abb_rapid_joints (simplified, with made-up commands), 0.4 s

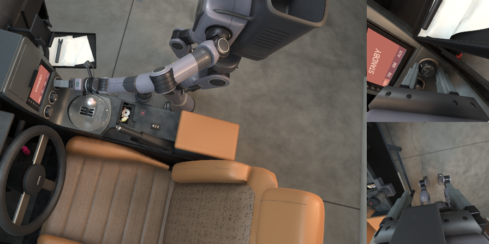R joints 109 -1 -80 74 -74 103 -101, 401 47 1060, 0 0 -100, 0 -100 0, 94. L joints -67 130 18 79 -40 -22 -79, 636 485 872, 91 4 -41, -37 -39 -84, 45. Torso joints 318. Camera 333 1016 2355, -16 -32 -94, -96 -18 22
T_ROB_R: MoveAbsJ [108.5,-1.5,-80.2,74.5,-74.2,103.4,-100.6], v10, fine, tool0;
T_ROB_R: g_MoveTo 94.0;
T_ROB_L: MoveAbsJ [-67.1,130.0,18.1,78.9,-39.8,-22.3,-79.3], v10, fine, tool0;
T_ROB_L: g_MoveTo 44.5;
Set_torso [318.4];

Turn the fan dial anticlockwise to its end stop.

T_ROB_R: MoveAbsJ [108.4,-1.5,-80.3,74.5,-74.2,103.3,-100.6], v10, fine, tool0;
T_ROB_L: MoveAbsJ [-67.8,129.3,19.7,78.5,-40.0,-21.2,-39.9], v20, fine, tool0;
T_ROB_L: g_MoveTo 38.4;
